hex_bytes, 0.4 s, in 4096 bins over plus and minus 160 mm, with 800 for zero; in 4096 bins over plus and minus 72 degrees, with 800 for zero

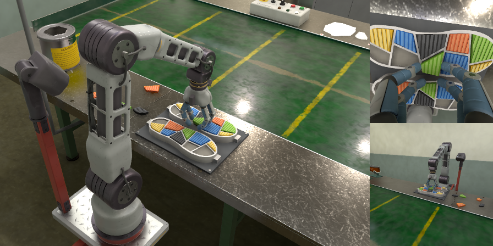R 55 825 1044, 0 100 0, 87 0 -49, 38, tips 18 -27 147, 18 27 147, -18 20 145, -18 -20 145. Camera 879, 1 62 78, 100 -2 0

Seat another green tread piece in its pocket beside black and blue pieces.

8027FE80980080080FABF8007CB80A8008488068008178018007E9800
